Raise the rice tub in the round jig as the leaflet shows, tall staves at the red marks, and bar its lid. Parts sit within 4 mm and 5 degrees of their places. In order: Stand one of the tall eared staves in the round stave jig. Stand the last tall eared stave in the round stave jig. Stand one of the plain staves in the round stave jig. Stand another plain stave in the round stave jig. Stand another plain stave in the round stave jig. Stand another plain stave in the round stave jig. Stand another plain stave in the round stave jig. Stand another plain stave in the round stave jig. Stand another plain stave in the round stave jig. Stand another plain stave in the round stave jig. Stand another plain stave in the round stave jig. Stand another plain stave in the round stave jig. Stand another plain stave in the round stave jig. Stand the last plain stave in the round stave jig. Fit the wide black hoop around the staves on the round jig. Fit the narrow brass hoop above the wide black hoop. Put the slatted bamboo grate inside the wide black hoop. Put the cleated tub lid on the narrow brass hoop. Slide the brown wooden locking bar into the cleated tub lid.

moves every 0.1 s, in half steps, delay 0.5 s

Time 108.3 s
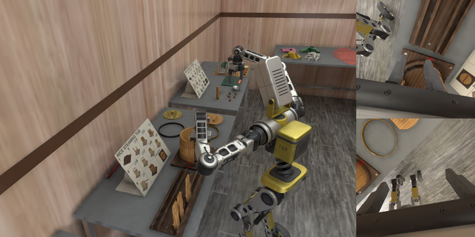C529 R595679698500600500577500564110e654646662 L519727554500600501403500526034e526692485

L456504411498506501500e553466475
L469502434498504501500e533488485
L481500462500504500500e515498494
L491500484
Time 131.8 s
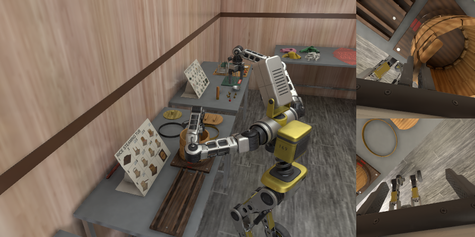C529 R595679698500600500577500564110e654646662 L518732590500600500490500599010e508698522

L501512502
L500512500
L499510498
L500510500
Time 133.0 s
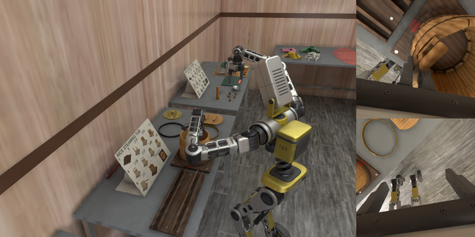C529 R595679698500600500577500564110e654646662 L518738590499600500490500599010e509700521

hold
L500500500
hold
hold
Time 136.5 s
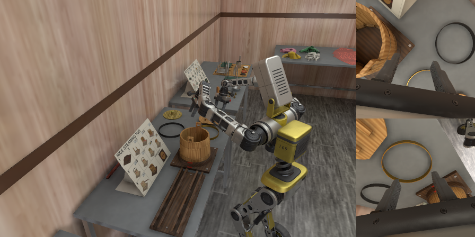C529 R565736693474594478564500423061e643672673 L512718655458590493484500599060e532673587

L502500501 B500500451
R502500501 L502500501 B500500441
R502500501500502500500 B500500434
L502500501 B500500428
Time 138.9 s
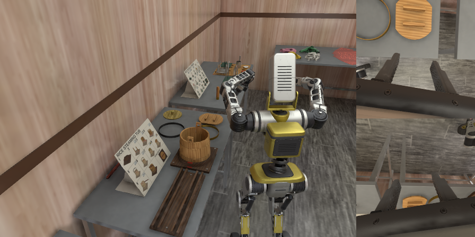C529 R665736719466594500500500400061e713672654 L600718723463590522550500586060e572673659

B549500500
B539500500
B526500500
B511500500
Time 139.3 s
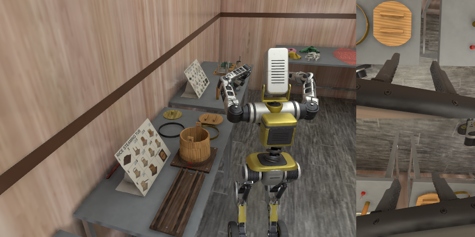C529 R665736746466594500500500400061e713672680 L600719750463591521550500586060e572673685

B502500503
B501500510
R500500500 B504500519
B507500527
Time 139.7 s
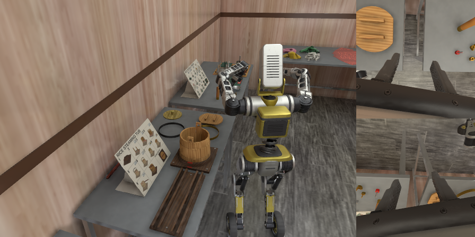C529 R665737763466594500500500400061e713672698 L600719768463591521550500586060e572673703

L496502501 B509500535
R498500501 B511500543
B513501551
L498500501 B514501558
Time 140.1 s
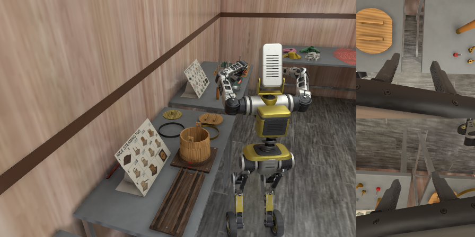C529 R661736765466594499503500400061e710672701 L596718767463590520548500588060e569673702

R498500499 B515501563
B516501568
B517501573
R498500501 B518501577
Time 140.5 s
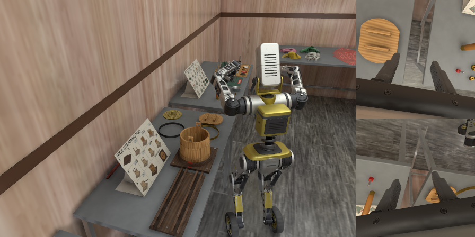C529 R642736772466594495515500401061e699673715 L577718766460590516537500593060e559673698

L498500499 B519501580
B520502582
B520502584
B520502584
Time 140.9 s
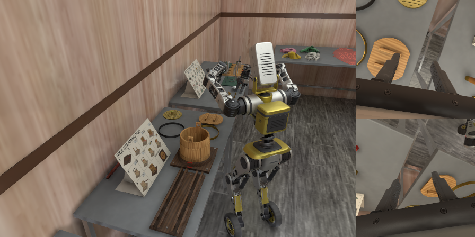C529 R610736777468594488535500406061e678672733 L548718759458590507517500599060e544673688

B519501583
B519501581
B519501579
B518501576
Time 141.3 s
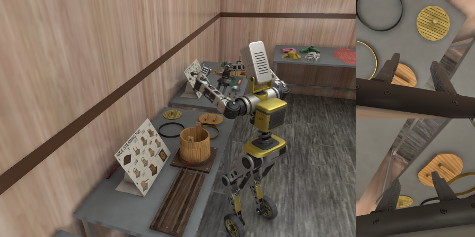C529 R571736775472594480556500417061e647672749 L515718742458591497493500600060e528673673

B517501572
L502500499 B516501566
B514501561
R501500502 B513501555
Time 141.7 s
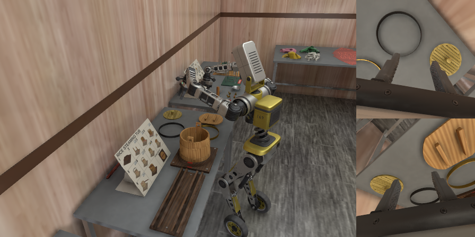C529 R534736764477594474575500433061e614672757 L488718718460591487469500595060e517673654

B511501548
L501500502 B510501540
B508500532
R502500501 B506500524
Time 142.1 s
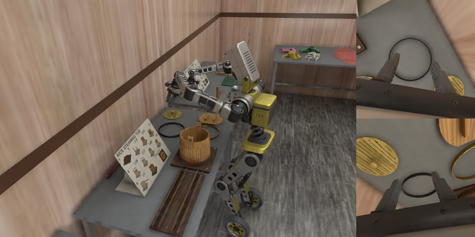C529 R506736748483594470587500450061e586672757 L470718694463591479450500587060e512673637

L501498502 B503500516
R503498503 L501498504 B501500508
R501498502
L502500501
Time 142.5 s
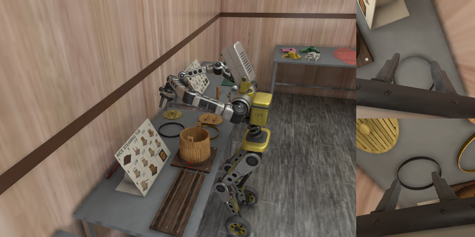C529 R490736736487594468592500461061e569672755 L461718677466591475440500580060e510673626

hold
L499500498
hold
hold
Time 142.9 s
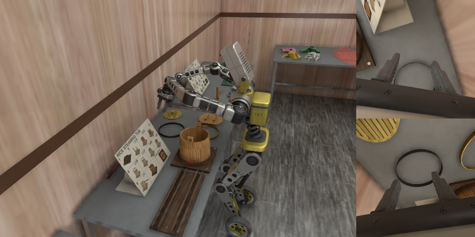C529 R488736733488594468593500464061e565672754 L460718674467591473437500578060e511673624

R499516498 L504528499508492492500
R499534496 L507558496517482481500
R496554495 L510590493527472472500
R496566495500498500500 L513606496536466467500
R496576495 L513616496542464465500
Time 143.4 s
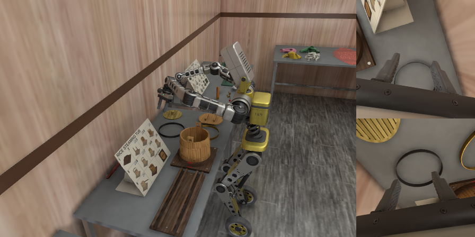C529 R488736733488594468593500464061e565672754 L460718674467590473437500578060e510673624

R496578493 L512616497545464467500
R496572493500498500500 L512612497546464472500
R496562495 L510604499545466477500
R497546497 L506580498537474483500
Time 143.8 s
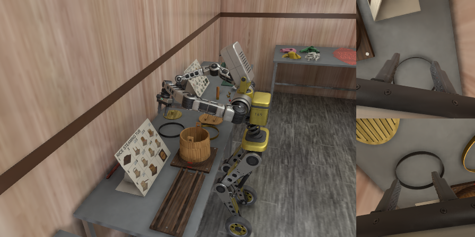C529 R487744732488594468593500464061e564678754 L462732673485597484426500567060e507683619

R497530497 L502552499524482489500
R499514498 L501524502513490494500
L501508502
hold
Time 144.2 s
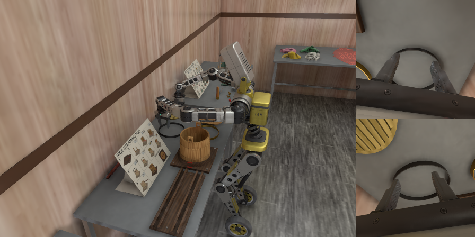C529 R486760731489594468594499466061e561687752 L464757672508598516411500545060e505700605

hold
R496522493 L501522504
R492542488 L501542510
R493550490 L501550510
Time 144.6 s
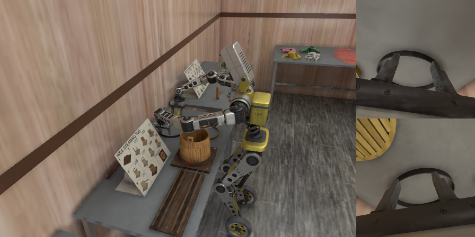C529 R486766730488594468594500466061e560689752 L465767672512594532406500534060e506706601

R496542493 L502542506
R498530492 L504528505
R495516491e494502487 L505516509
R494506487e492498488 L504506513
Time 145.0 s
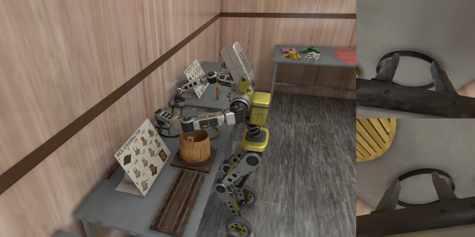C529 R486769729488594468594500466061e559692750 L465770673512594532406500534060e506708603

R494500485 L504502515
R495500483 L507500517
R492500477 L508498523
R492500477 L511498524
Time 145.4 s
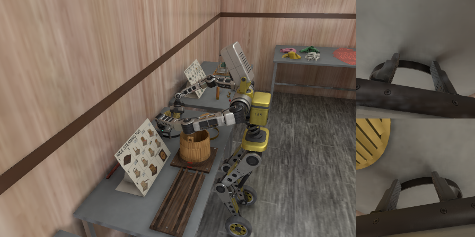C529 R485777727489594467594500466061e557697747 L465777674512594532406500534060e507711605

R494496477 L511494524
R495478476 L513476523
R495456476 L513454523
R500442479 L520440526
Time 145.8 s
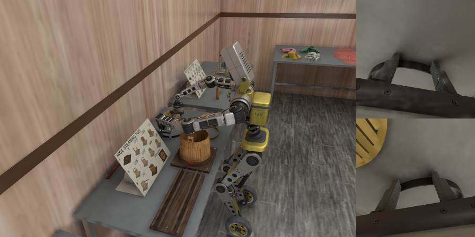C529 R484777726489594469594500466061e556696746 L466778676511595531406500534061e507711607

R510438483 L527438528
R523430487 L541428534
R535418492 L553416539
R545410496 L561408541508504498500
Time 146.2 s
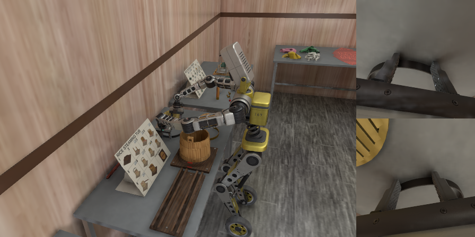C529 R484775726489595470594500466061e556693747 L465776676511595529406500534061e506709606

R549410497494502502500 L564406542
R549410497 L564406542
R547408497492502502500 L564406542e497454503
R547406497e559462531 L564406542
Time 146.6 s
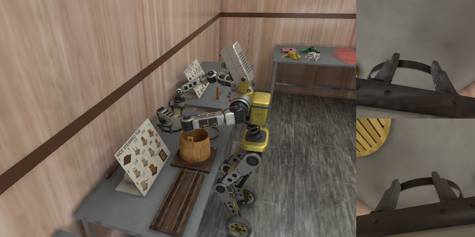C529 R488762728489595470594500466061e563682754 L470762677511595529406500534061e505703602

R547408497 L565406540508502498500
R547410497 L565408540
R545410496 L563410540508502498500
R540424493 L556424536
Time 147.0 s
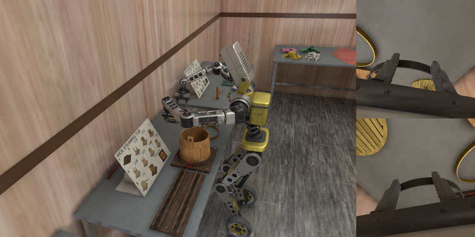C529 R499743732489595471594500465061e575669762 L480744682511595529406500535061e505694600

R528442490492502502500 L545442533
R512466484 L528466527
L517484524508502498500
L514494521
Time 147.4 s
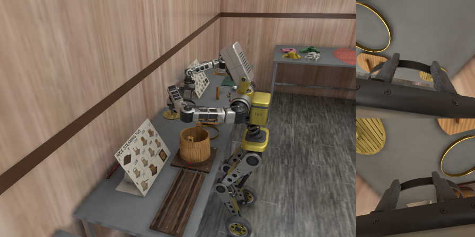C529 R510725736488595471594501465061e588663767 L491725686511595529406500535061e505684602

hold
hold
B498500507
B496500518
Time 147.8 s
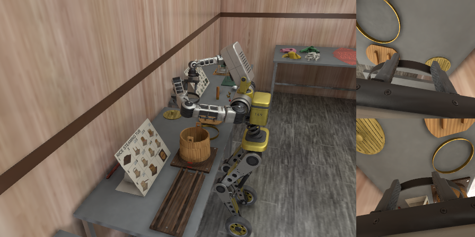C529 R516715738488595471593501464061e593661768 L497716688511595529407500536061e506681604

B493500532
R495496474 L511496518 B490500544
R495496474 L511496518 B487499555
R495496474 B485499564
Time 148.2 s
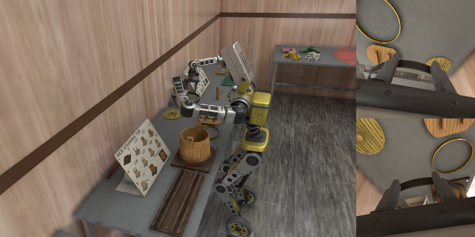C529 R516715738488595471593500464061e593661768 L497716688511595528407500536061e506681604

B484499570
B483499574
R499498475 B482499577
L508494523 B482499577
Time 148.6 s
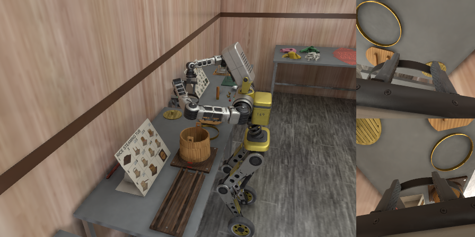C529 R511715726492595470597500474061e582661764 L496716675508595529403500526061e517681590

B483499573
B485499567
B487499560
B489499551
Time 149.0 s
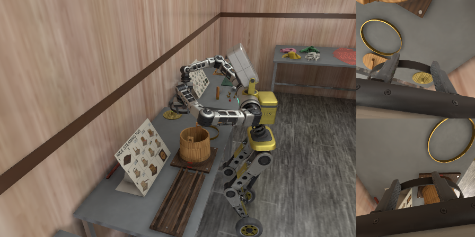C529 R503715701498595469600500495061e565661753 L501716648502595530400500505061e539681569

R507496479 B491499540
L499496527 B493500527
B497500514
R507496481 L497496528 B499500510
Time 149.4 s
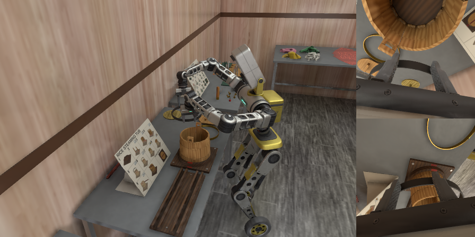C529 R502715675505595469599500517061e551661739 L511716623495595530401500483061e564681554

R507498481 B500500520
B500500538
R511496474493500498500 L499496519 B500500553
B500500559
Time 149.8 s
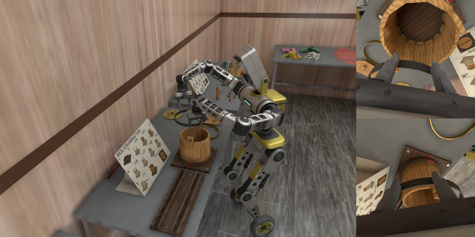C529 R504715663508595470596500527061e547661733 L518716611492595529404500473061e575681549

B500500555
B500500542
B500500524
L493496527
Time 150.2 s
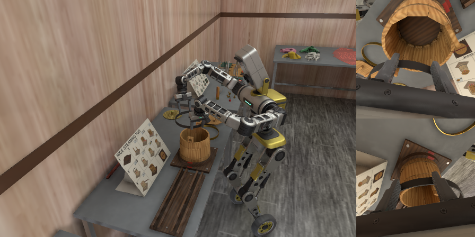C529 R503715653510595470594500534061e539661724 L521716603490595528406500465061e585681544

R512498484 L491496527
hold
hold
hold
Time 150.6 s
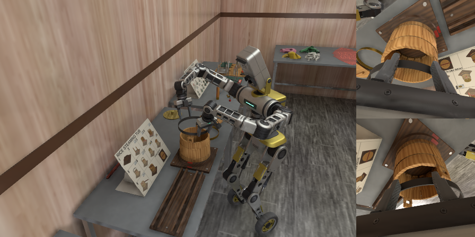C529 R504715634515595473588500548061e530661712 L529716587485595527412500452061e599681539

hold
R514510492493502496500 L491510534
R515524500 L490524540507504504500
R514534498 L490532538
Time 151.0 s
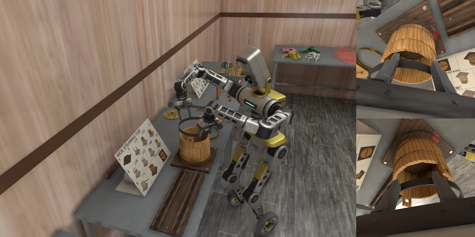C529 R503715634515595473588500548061e530661712 L529716587485595527412500452061e599681539

R513534488 L492532529
R514532482 L492532523
R513532480 L492532523
R514528482493500498500 L492526523
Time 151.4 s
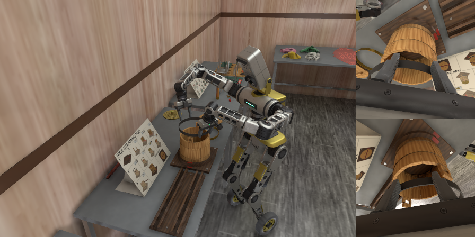C529 R504718635515595472588500547061e530662714 L529719588486595527412500452061e598682540

R514522482 L494518524
R514510482 L494508524
hold
hold
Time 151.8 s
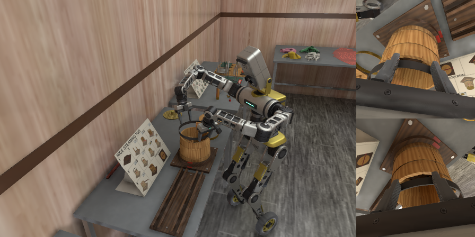C529 R504726636515595472588500547061e529665715 L528726589486595527412500453061e598686539

hold
R511508480 L492506523
R511520480 L492518523
R511528480 L492528523
